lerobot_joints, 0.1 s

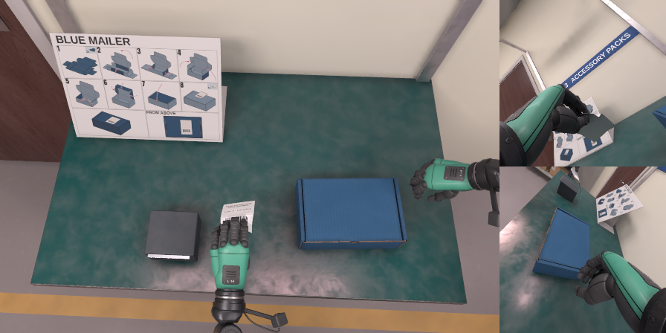R joints 76 40 -58 75 92 -73 -41, 607 -167 911, -1 -1 -100, 39 92 -1, 11, tips 15 34 124, 21 60 125, 4 60 125, -12 60 122, -27 62 109. L joints -8 56 -3 126 -54 -26 103, 546 277 968, 88 -9 -47, -46 6 -88, 0, tips 15 -42 124, 21 -53 125, 4 -52 125, -13 -49 121, -28 -50 109. Torso joints 218. Base. Camera 297 270 1848, 40 -2 -91, -6 -100 0
{"right_j1.pos": 76.1, "right_j2.pos": 40.4, "right_j3.pos": -58.0, "right_j4.pos": 74.6, "right_j5.pos": 92.2, "right_j6.pos": -72.9, "right_j7.pos": -41.0, "right_grip.pos": 12, "right_thumb_x.pos": 15.2, "right_thumb_y.pos": 33.6, "right_thumb_z.pos": 124.3, "right_index_x.pos": 21.1, "right_index_y.pos": 60.1, "right_index_z.pos": 125.2, "right_middle_x.pos": 4.1, "right_middle_y.pos": 59.9, "right_middle_z.pos": 125.4, "right_ring_x.pos": -12.2, "right_ring_y.pos": 60.3, "right_ring_z.pos": 121.5, "right_little_x.pos": -27.5, "right_little_y.pos": 62.3, "right_little_z.pos": 109.3, "left_j1.pos": -8.4, "left_j2.pos": 56.3, "left_j3.pos": -2.6, "left_j4.pos": 126.5, "left_j5.pos": -54.4, "left_j6.pos": -25.8, "left_j7.pos": 102.6, "left_grip.pos": 0, "left_thumb_x.pos": 14.9, "left_thumb_y.pos": -41.6, "left_thumb_z.pos": 124.0, "left_index_x.pos": 20.9, "left_index_y.pos": -53.3, "left_index_z.pos": 125.3, "left_middle_x.pos": 4.1, "left_middle_y.pos": -52.4, "left_middle_z.pos": 124.9, "left_ring_x.pos": -12.6, "left_ring_y.pos": -48.7, "left_ring_z.pos": 121.2, "left_little_x.pos": -27.5, "left_little_y.pos": -49.8, "left_little_z.pos": 109.0, "t1.pos": 218.4, "forward.pos": 0.0, "left.pos": 0.0, "turn_left.pos": 0.0}

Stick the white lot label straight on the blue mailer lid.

{"right_j1.pos": 76.1, "right_j2.pos": 40.4, "right_j3.pos": -58.0, "right_j4.pos": 74.6, "right_j5.pos": 92.2, "right_j6.pos": -72.9, "right_j7.pos": -41.0, "right_grip.pos": 12, "right_thumb_x.pos": 15.0, "right_thumb_y.pos": 33.4, "right_thumb_z.pos": 124.5, "right_index_x.pos": 21.1, "right_index_y.pos": 59.7, "right_index_z.pos": 125.3, "right_middle_x.pos": 4.1, "right_middle_y.pos": 59.7, "right_middle_z.pos": 125.0, "right_ring_x.pos": -12.2, "right_ring_y.pos": 60.6, "right_ring_z.pos": 121.6, "right_little_x.pos": -27.5, "right_little_y.pos": 62.2, "right_little_z.pos": 109.3, "left_j1.pos": 4.6, "left_j2.pos": 52.4, "left_j3.pos": -18.3, "left_j4.pos": 127.5, "left_j5.pos": -49.0, "left_j6.pos": -34.1, "left_j7.pos": 90.7, "left_grip.pos": 0, "left_thumb_x.pos": 15.5, "left_thumb_y.pos": -45.8, "left_thumb_z.pos": 122.7, "left_index_x.pos": 20.5, "left_index_y.pos": -50.0, "left_index_z.pos": 124.2, "left_middle_x.pos": 4.1, "left_middle_y.pos": -51.1, "left_middle_z.pos": 124.6, "left_ring_x.pos": -11.9, "left_ring_y.pos": -47.7, "left_ring_z.pos": 120.7, "left_little_x.pos": -27.4, "left_little_y.pos": -50.6, "left_little_z.pos": 109.0, "t1.pos": 218.0, "forward.pos": 0.0, "left.pos": 0.0, "turn_left.pos": 0.0}
